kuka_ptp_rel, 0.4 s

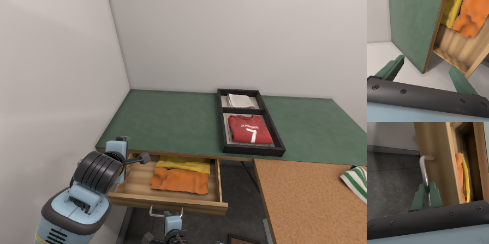R joints 37 9 -83 90 -26 -58 -2, 365 90 725, 71 34 -62, 66 0 75, 10. L joints 24 15 -20 132 -8 -95 -66, 465 229 954, 71 14 -69, -69 0 -72, 100. Torso joints 483. Base. Head 5 42. Camera 140 7 1412, 74 6 -67, 9 -100 0

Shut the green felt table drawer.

R: PTP_REL {A1 3.76, A2 -1.52, A3 2.29, A4 -5.54, A5 4.19, A6 4.44, A7 -1.68}
R: GRIP(0.0)
